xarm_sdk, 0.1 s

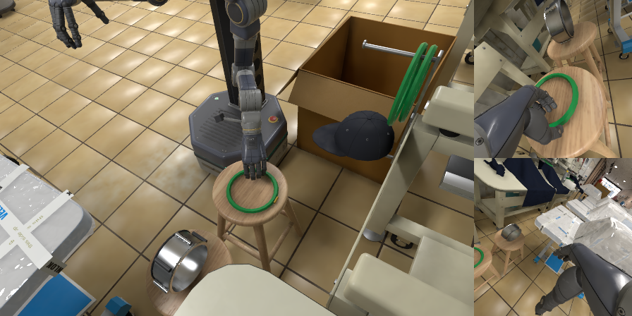R 479 7 976, -1 13 -99, 97 25 2, 96, tips 15 -12 123, 21 106 124, 4 106 125, -13 107 122, -28 104 102. L 379 371 496, 3 -4 -100, -82 -57 0, 36, tips 15 -22 124, 21 -72 126, 4 -72 125, -13 -72 122, -27 -75 109. Camera 831 771 1309, -45 -45 -77, -57 81 -14
right.set_servo_cartesian([478.6, 6.8, 975.7, 178.7, -7.5, 104.5])
right.set_gripper_position(850)
right.move_thumb(14.9, -12.0, 123.1)
right.move_index(21.1, 105.6, 124.2)
right.move_middle(3.9, 106.3, 125.3)
right.move_ring(-12.6, 106.7, 121.6)
right.move_little(-28.1, 104.3, 102.2)
left.set_servo_cartesian([379.2, 370.9, 496.4, -180.0, -3.0, -55.1])
left.set_gripper_position(315)
left.move_thumb(15.0, -21.7, 124.4)
left.move_index(21.1, -72.2, 125.5)
left.move_middle(4.1, -72.3, 125.4)
left.move_ring(-12.6, -72.5, 121.6)
left.move_little(-27.4, -74.8, 108.9)

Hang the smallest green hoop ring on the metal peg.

right.set_servo_cartesian([478.7, 6.9, 975.6, 178.7, -7.5, 104.5])
left.set_servo_cartesian([379.1, 370.3, 491.9, -180.0, -3.0, -55.0])
left.move_thumb(15.0, -21.8, 124.4)
left.move_index(21.1, -72.4, 125.5)
left.move_middle(4.2, -72.4, 125.4)
left.move_ring(-12.6, -71.8, 121.5)
left.move_little(-27.3, -74.9, 108.9)
